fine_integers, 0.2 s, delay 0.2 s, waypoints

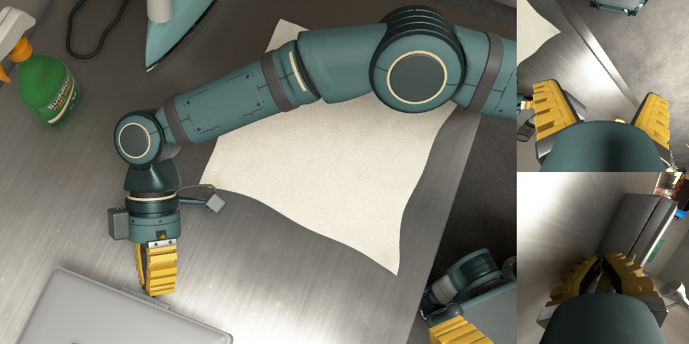R 720 -320 34, 32 81 -49, -25 58 78, 1. L 461 -57 255, 0 0 -100, 0 100 0, 87. Camera 633 -138 866, -11 -31 -94, -92 38 -2
71970,-31999,3407,-943,24086,12800,133,46123,-5714,25538,-3,31411,-2,8696

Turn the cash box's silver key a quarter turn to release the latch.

72027,-32002,3365,2760,24168,15222,49,46136,-5700,25532,-1,31414,-3,8702
